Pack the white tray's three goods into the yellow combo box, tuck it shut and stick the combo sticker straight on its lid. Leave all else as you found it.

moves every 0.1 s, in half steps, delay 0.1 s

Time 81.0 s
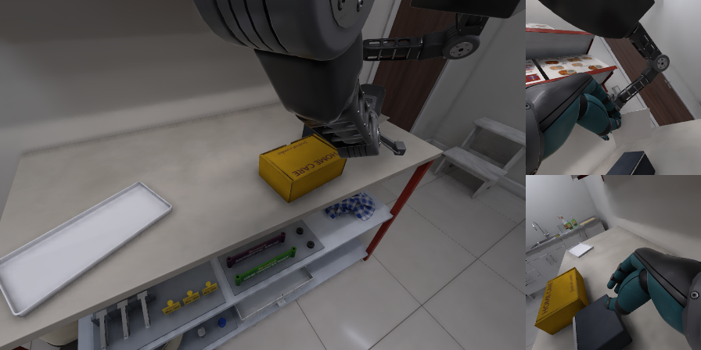C541 R563585468493558419400500508016t515531624i521563625m504562625r488563621e673539479 L573567392535559573478580445000t515461623i520450625m504450625r488453621e503499297

R501492517497500498500 L519484465493540491500
R501492517498500496500 L520484470492540493500
R501492517 L521484477493540491500
R501492517499500497500 L520486482493540491500
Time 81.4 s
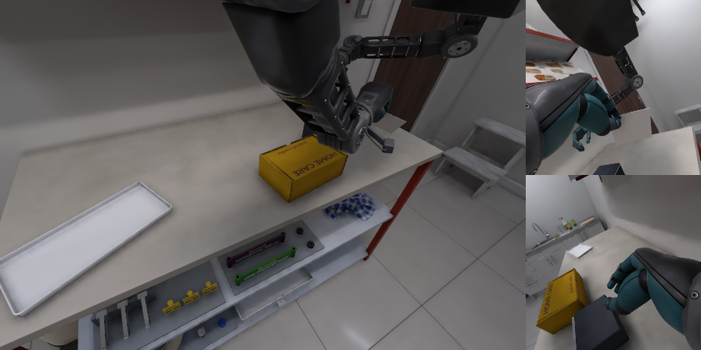C541 R563583472494557418400502508016t515531624i521563625m504562625r488563621e672538481 L577564384556560557467579449000t515461623i520450625m504450625r488453621e498493299

R500494516498502496500 L523488486492542493500
R500494516 L522488490491542492500t501490497i500509496
R499494518500500496500 L520490498491540492500
R499492518500500496500 L520492502491540492500
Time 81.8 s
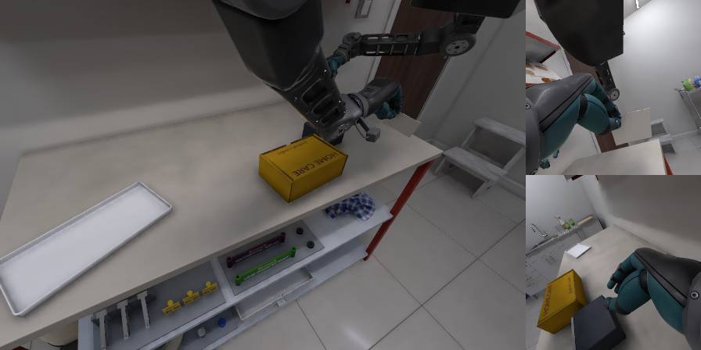C541 R563582475495556417401505509016t515531624i521563625m504562625r488563621e672537483 L582561381571559538458579455000t515461623i520450625m504450625r488453621e496494302

R496494519500502496500 L520494510492540493500
R497494517503502495500 L519494516491540495500
R495494516503502495500 L516494524491540495500
R496494514505502496500 L514496532491540495500
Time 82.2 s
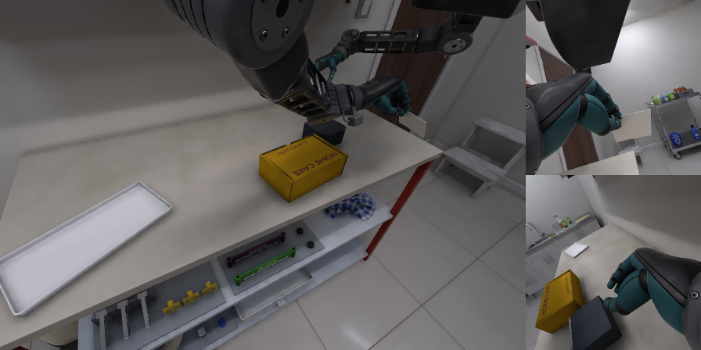C541 R563580479496557418401508510016t515531624i521563625m504562625r488563621e671536485 L587560381582557510450579464000t515462624i522451625m504450625r488453621e495504308

R497498512505502496500 L511500539491540495500
R497498510505502496500 L510500546491540495500
R494496510505502496500 L507502555494540494500
R495496509 L504502563494540494500
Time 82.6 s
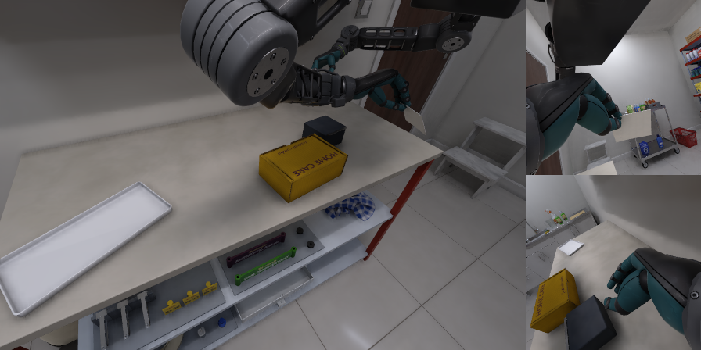C541 R562580482497559419401511512016t515531624i521563625m504562625r488563621e670535487 L589559387583554483444579475000t515462624i522451625m504450625r488453621e494519323

R496498507504500498500 L500506574494540494500
R497498505504502498500 L496508584496540495500
R497498505 L491510597498540496500
R500498504503500499500 L487512607498540496500
